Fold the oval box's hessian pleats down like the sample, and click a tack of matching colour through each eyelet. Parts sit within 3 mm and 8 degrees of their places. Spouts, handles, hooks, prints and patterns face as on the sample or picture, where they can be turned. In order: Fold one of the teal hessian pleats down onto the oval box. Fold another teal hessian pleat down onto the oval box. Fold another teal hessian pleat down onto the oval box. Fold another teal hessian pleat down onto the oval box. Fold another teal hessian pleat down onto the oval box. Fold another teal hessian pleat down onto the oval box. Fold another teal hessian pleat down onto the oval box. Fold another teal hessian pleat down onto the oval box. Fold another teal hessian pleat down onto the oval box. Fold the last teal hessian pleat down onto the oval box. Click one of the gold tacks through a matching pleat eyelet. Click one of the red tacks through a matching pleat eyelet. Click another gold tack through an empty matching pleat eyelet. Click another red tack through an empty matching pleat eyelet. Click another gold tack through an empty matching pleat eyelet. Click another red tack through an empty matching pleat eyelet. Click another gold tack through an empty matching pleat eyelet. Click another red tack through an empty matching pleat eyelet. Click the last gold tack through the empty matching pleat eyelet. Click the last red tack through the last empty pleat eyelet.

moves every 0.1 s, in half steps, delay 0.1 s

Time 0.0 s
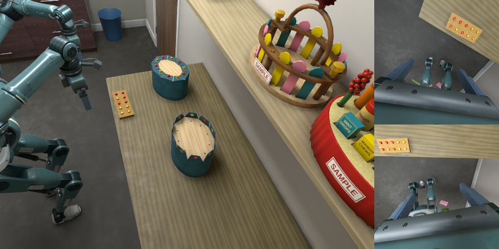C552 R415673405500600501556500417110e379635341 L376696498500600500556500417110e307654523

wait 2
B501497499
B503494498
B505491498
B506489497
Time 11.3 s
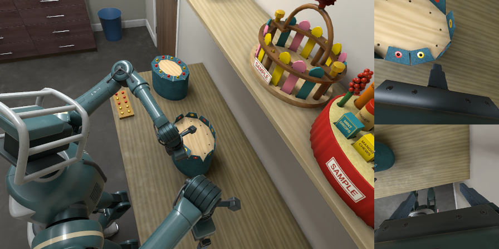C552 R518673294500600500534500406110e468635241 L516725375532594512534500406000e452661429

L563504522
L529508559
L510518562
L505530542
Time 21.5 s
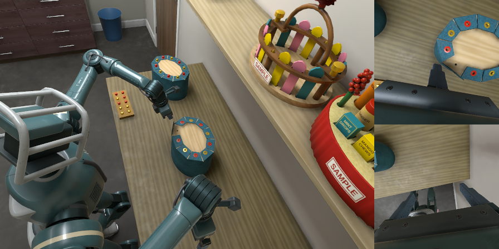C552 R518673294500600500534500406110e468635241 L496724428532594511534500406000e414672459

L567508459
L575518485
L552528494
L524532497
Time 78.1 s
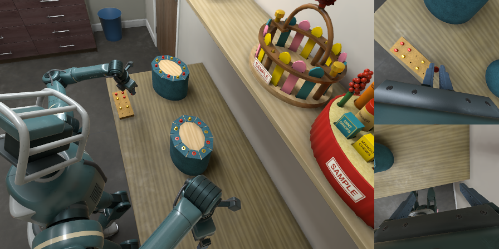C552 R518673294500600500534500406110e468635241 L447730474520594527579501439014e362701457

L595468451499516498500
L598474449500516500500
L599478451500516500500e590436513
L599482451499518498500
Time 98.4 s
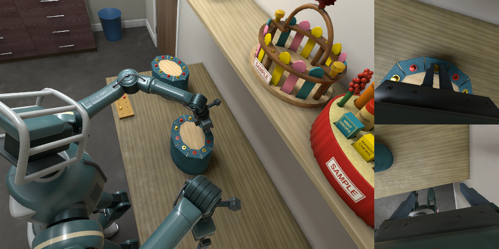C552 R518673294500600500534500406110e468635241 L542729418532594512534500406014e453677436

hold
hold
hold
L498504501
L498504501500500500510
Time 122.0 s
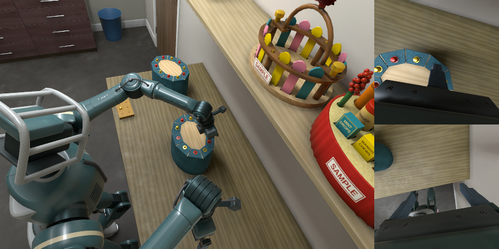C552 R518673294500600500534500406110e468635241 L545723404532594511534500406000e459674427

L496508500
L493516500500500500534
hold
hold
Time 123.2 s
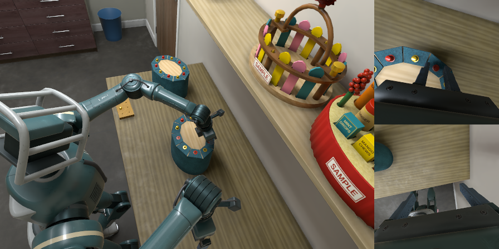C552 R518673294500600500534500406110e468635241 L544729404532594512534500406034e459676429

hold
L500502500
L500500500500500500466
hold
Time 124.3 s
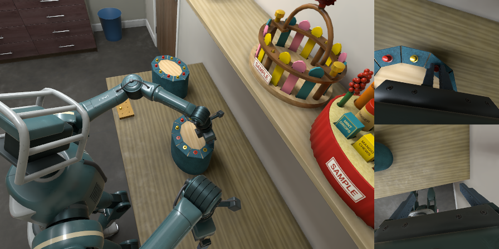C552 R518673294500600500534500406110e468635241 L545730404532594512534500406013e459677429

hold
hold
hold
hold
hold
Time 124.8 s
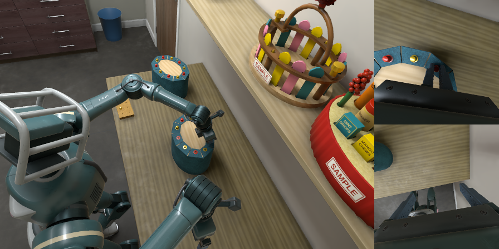C552 R518673294500600500534500406110e468635241 L545729404532594511534500406013e459677429

L500500500
L500504500500500500513
hold
hold
hold
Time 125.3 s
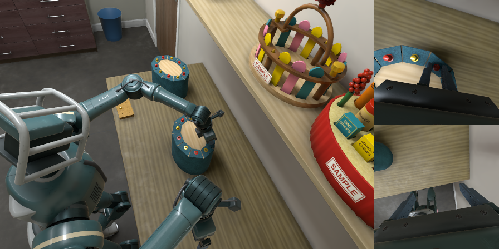C552 R518673294500600500534500406110e468635241 L545730404532594511534500406026e459677429

L498498501500498500500
L497474502500494500500
L490450506500488500500
L462450523500486500500e471460522
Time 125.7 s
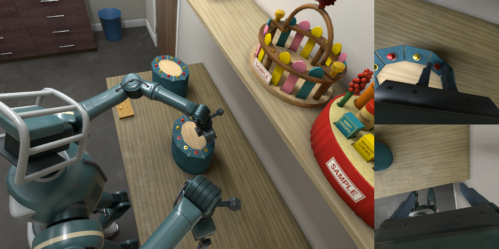C552 R518673294500600500534500406110e468635241 L544726404532594512537500407026e458676429

L431466545501486502500e446466554
L411482557500486500500e430482573
L406494560500486500500e423490573
L404502561499486503500e419494566
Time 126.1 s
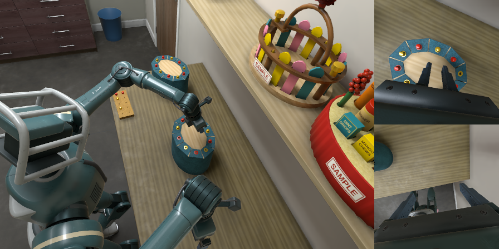C552 R518673294500600500534500406110e468635241 L529720414531594516546500411026e448669438

L404502561499486503500
L403500560500484500500
L404500559500484500500
L404500559499486503500
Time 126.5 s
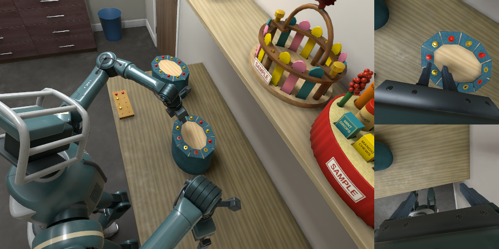C552 R518673294500600500534500406110e468635241 L509720426529594519556500417026e430669452

L404502561499486503500
L404504561501486502500
L404504561501486502500
L406508560500486500500
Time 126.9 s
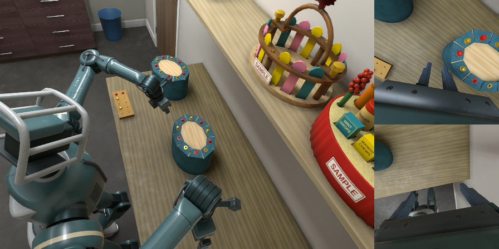C552 R518673294500600501534500406110e468635241 L488720439527594522564500423026e410674461

L406510560500486500500
L404514559499484503500
L406518557499484503500
L408524556501486502500
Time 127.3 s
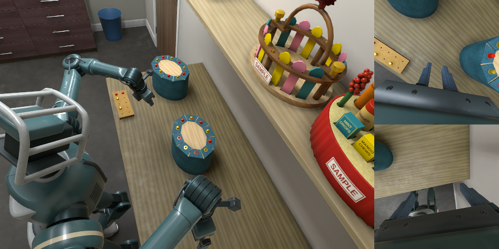C552 R518673294500600501534500406110e468635241 L468723452524594524572500431026e388684464

L409528558501486502500
L410536555500486500500
L413542553500486500500e416566462
L416552551501486502500
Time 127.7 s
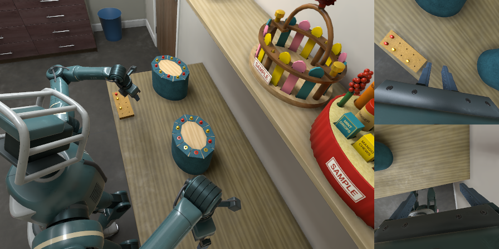C552 R518673294500600501534500406110e468635241 L448729464522594527579499439026e367697459

L423560550501486502500
L427572545501486502500
L435578540500486500500e444538450
L451576530500486500500e460526461
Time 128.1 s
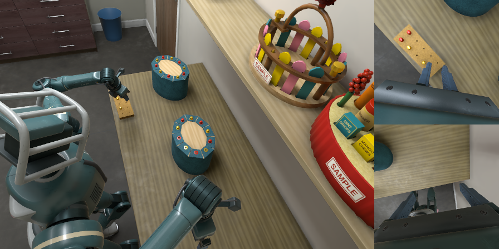C552 R518673294500600500534500406110e468635241 L432743474518594529585500447026e351708449

L466568521500486500500e474514473
L477556512501484502500e486510485
L484542508501486502500e493504493
L493522504500492500500
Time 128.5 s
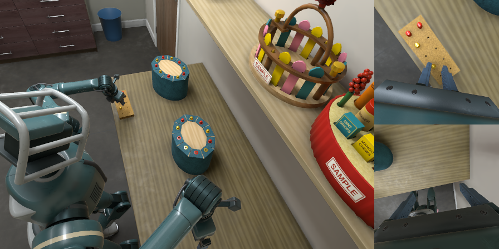C552 R518673294500600500534500406110e468635241 L425757479515594531590500457026e345712443

hold
L500500500
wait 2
L499520498
L497538499
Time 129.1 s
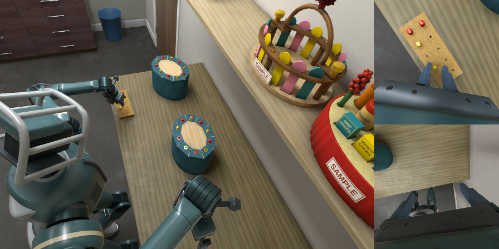C552 R518673294500600500534500406110e468635241 L424759479514594531591500459026e344712442

L497536499
L500522500
L500510500e502506499
L500504500
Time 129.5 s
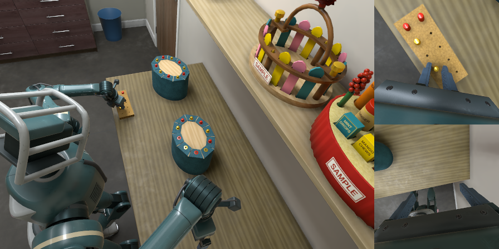C552 R518673294500600500534500406110e468635241 L424766479514594531591500459026e344712442

hold
L500500500500500500474
hold
hold
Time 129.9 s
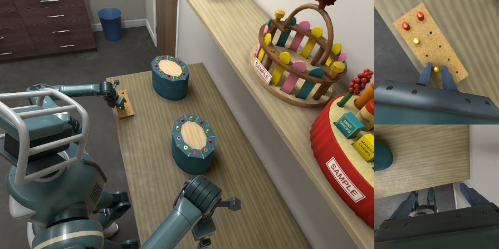C552 R518673294500600500534500406110e468635241 L424766479514594531591500459022e344713442

hold
L500496500
L500476500
L503454498
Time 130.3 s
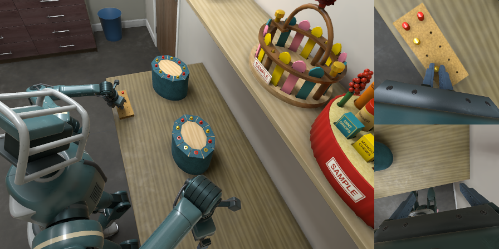C552 R518673294500600500534500406110e468635241 L424766479514594531591500459013e344712442

L514436492500506500500e507500507
L526424484500512500500e517498516
L536416475500514500500e528490527
L547416466500514500500e540476539
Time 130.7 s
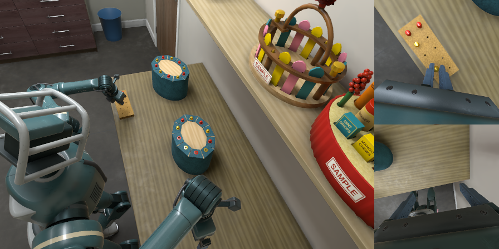C552 R518673294500600500534500406110e468635241 L427753477516594530589500455013e346712444

L558422457500514500500e552468546
L567430452500514500500e558460549
L571440447500514500500e571452548
L576450444498514501500
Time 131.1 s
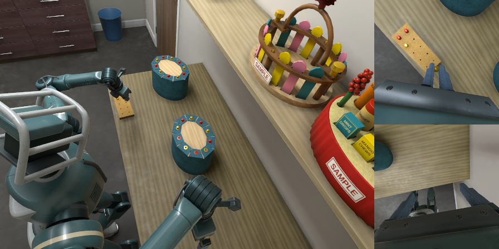C552 R518673294500600500534500406110e468635241 L438736468519594529584500446013e356705453

L579456442500514500500
L582464438499514498500
L583470437499514498500
L585474439499514498500
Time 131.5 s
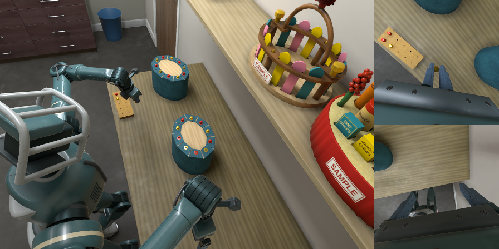C552 R518673294500600500534500406110e468635241 L455726456521594527578501437013e373692461

L585480436500514500500
L585484436500514500500e598442499
L585488436499516498500e594444489
L585490436499516498500
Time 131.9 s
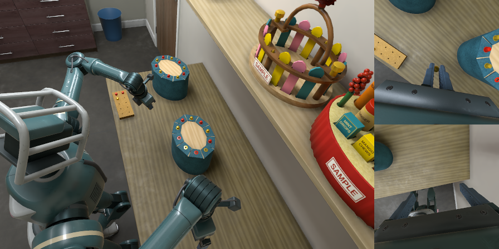C552 R518673294500600500534500406110e468635241 L473722442523594525571501430013e395679463

L585492436499514498500
L587496435500514500500
L587498435500514500500
L587500435499514498500e587476458
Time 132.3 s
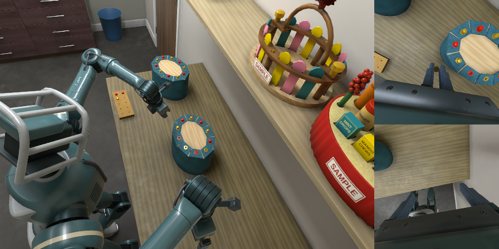C552 R518673294500600500534500406110e468635241 L492720428526594522563501422013e416670458

L585500436499514498500
L585498436501516497500
L587500435501516497500
L587500435499514498500
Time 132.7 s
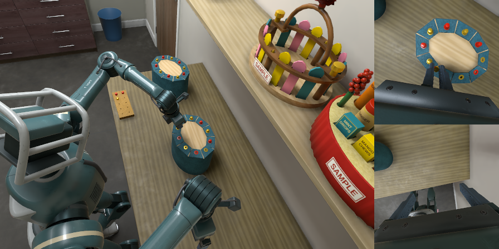C552 R518673294500600500534500406110e468635241 L510720414528594519554500416013e435667448

L585500436500514500500
L583500437502514499500
L574502445501514497500
L563506454499514498500
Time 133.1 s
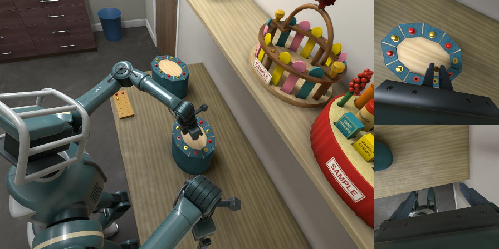C552 R518673294500600500534500406110e468635241 L529720400530594516545501411013e451668434

L545514470499514498500
L526522482502514499500
L512514493502510499500
hold
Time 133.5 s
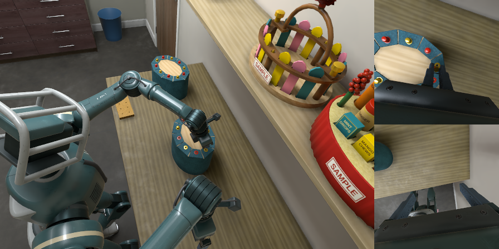C552 R518673294500600500534500406110e468635241 L539723392532594512535500406013e459671426

hold
L498500501
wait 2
L503508501
L504518500
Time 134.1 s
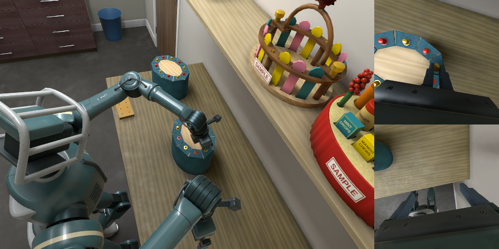C552 R518673294500600500534500406110e468635241 L539723392532594512534500406013e459671426

L503524498
L502522499
L500522500
L498522501
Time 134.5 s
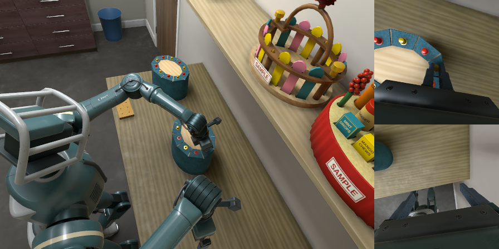C552 R518673294500600500534500406110e468635241 L540728392532594512534501406013e460673426

hold
hold
L500504500
hold
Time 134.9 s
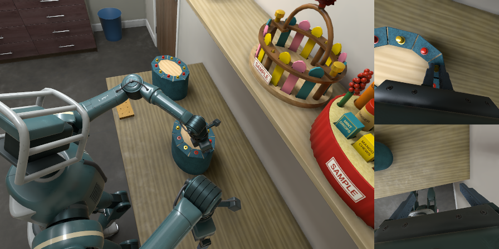C552 R518673294500600500534500406110e468635241 L540730392532594512534500406013e460675426

hold
L498498501
L498496501
L500494500
L500494500500500500533
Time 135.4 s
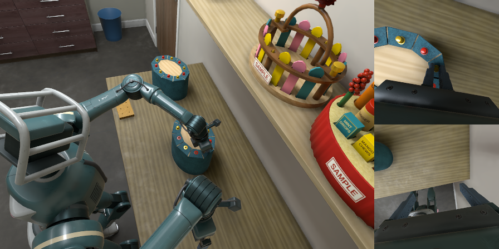C552 R518673294500600500534500406110e468635241 L540730392532594512534500406013e460675426

hold
hold
hold
hold
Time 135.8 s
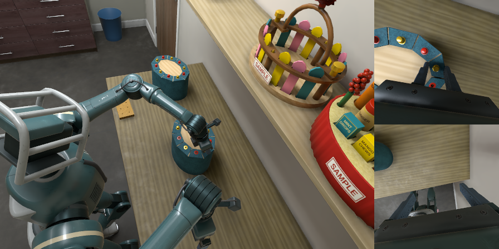C552 R518673294500600500534500406110e468635241 L540729392532594512534500406042e460674426

hold
L500496500
L500476500
L500456500500500500474
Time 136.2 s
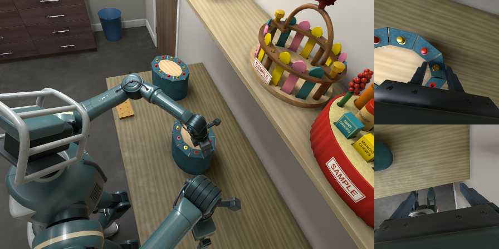C552 R518673294500600500534500406110e468635241 L540729392532594512534500406046e460674426

L502466496
L506488494
L507500496
hold
